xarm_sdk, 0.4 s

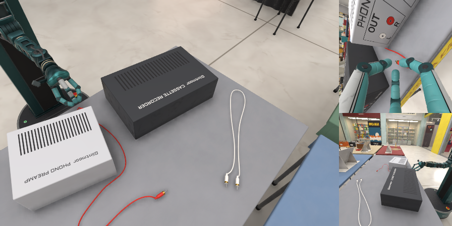R 551 14 856, 81 2 -59, -59 11 -80, 19, tips 0 -18 153, 16 9 152, -15 9 152. Base. Camera 1224 -157 1563, -40 46 -79, 70 71 6
arm.set_servo_cartesian([550.9, 13.6, 855.9, -126.2, 5.8, -92.9])
arm.set_gripper_position(111)
arm.move_thumb(0.0, -18.0, 152.7)
arm.move_index(15.7, 9.0, 152.4)
arm.move_middle(-15.3, 8.9, 152.3)
base.move(0.0, 0.0, 0.0)

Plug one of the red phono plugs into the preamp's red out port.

arm.set_servo_cartesian([548.9, 13.0, 858.9, -125.7, 5.8, -89.8])
arm.set_gripper_position(113)
arm.move_thumb(0.0, -18.2, 152.8)
arm.move_index(15.8, 9.3, 152.5)
arm.move_middle(-15.5, 9.1, 152.4)
